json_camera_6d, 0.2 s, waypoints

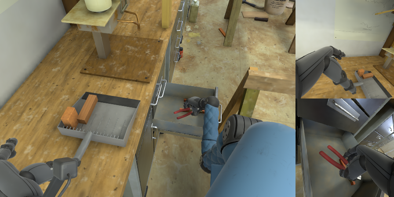R 255 76 1283, -1 62 79, -46 -70 55, 41, tips 17 29 123, 27 89 126, 6 84 124, -16 81 121. L -191 104 389, 5 -11 99, 98 20 -3, 96, tips 17 13 122, 29 -106 124, 6 -107 125, -18 -107 121. Camera 1616, -4 -65 -76
{"right": {"position": [0.255, 0.076, 1.283], "rotation": [-0.890, 0.356, -0.286, -0.456, -0.701, 0.548], "gripper": 0.041, "thumb": [0.017, 0.029, 0.123], "index": [0.027, 0.089, 0.126], "middle": [0.006, 0.084, 0.124], "ring": [-0.016, 0.081, 0.121]}, "left": {"position": [-0.191, 0.104, 0.389], "rotation": [0.200, -0.972, -0.120, 0.979, 0.204, -0.027], "gripper": 0.096, "thumb": [0.017, 0.013, 0.122], "index": [0.029, -0.106, 0.124], "middle": [0.006, -0.107, 0.125], "ring": [-0.018, -0.107, 0.121]}}

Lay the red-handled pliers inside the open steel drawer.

{"right": {"position": [0.258, 0.134, 1.351], "rotation": [-0.891, 0.352, -0.287, -0.454, -0.699, 0.552], "gripper": 0.027, "thumb": [0.019, 0.054, 0.113], "index": [0.026, 0.077, 0.126], "middle": [0.006, 0.071, 0.123], "ring": [-0.016, 0.081, 0.121]}, "left": {"position": [-0.191, 0.104, 0.389], "rotation": [0.200, -0.972, -0.121, 0.978, 0.205, -0.026], "gripper": 0.096, "thumb": [0.017, 0.013, 0.122], "index": [0.029, -0.106, 0.124], "middle": [0.006, -0.107, 0.125], "ring": [-0.018, -0.107, 0.121]}}
